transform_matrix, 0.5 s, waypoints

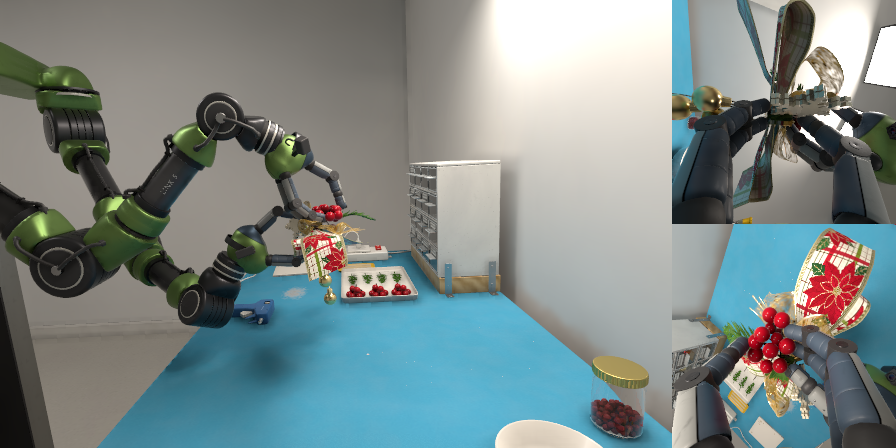R 764 -139 274, 45 -3 -89, -73 -59 -35, 41, tips 0 -47 145, 12 9 146, -12 12 148. L 737 -121 244, 95 14 27, -29 11 95, 30, tips 0 23 146, 12 -23 147, -12 -25 147. Camera 808 -790 364, -3 99 -17, 100 2 -6
right matrix: 0.518 -0.729 0.447 0.764 -0.807 -0.590 -0.027 -0.139 0.283 -0.347 -0.894 0.274; gripper: 0.041; thumb: 0.000 -0.047 0.145; index: 0.012 0.009 0.146; middle: -0.012 0.012 0.148
left matrix: -0.105 -0.286 0.952 0.737 0.984 0.109 0.141 -0.121 -0.144 0.952 0.270 0.244; gripper: 0.030; thumb: 0.000 0.023 0.146; index: 0.012 -0.023 0.147; middle: -0.012 -0.025 0.147

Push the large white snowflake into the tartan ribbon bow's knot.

right matrix: 0.521 -0.734 0.435 0.764 -0.806 -0.591 -0.034 -0.139 0.282 -0.333 -0.900 0.273; gripper: 0.025; thumb: 0.000 -0.042 0.145; index: 0.012 0.007 0.145; middle: -0.012 0.005 0.145
left matrix: -0.107 -0.274 0.956 0.737 0.984 0.111 0.142 -0.121 -0.144 0.955 0.257 0.244; gripper: 0.010; thumb: 0.000 0.005 0.139; index: 0.012 -0.008 0.142; middle: -0.012 -0.008 0.142
